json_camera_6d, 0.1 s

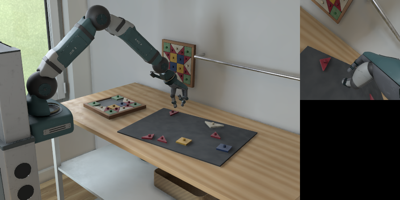R 139 21 1771, 1 96 29, 87 -15 47, 13, tips 15 27 125, 15 66 125, 6 44 74. Base. Camera 710, 0 -94 -34
{"arm": {"position": [0.139, 0.021, 1.771], "rotation": [-0.497, -0.253, 0.830, 0.868, -0.151, 0.474], "gripper": 0.013, "thumb": [0.015, 0.027, 0.125], "index": [0.015, 0.066, 0.125], "middle": [0.006, 0.044, 0.074]}, "base": [0.000, 0.000, 0.000]}

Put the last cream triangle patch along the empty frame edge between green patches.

{"arm": {"position": [0.206, 0.036, 1.743], "rotation": [-0.396, -0.293, 0.870, 0.918, -0.128, 0.375], "gripper": 0.013, "thumb": [0.015, 0.027, 0.124], "index": [0.016, 0.067, 0.126], "middle": [0.006, 0.044, 0.074]}, "base": [0.000, 0.000, 0.000]}
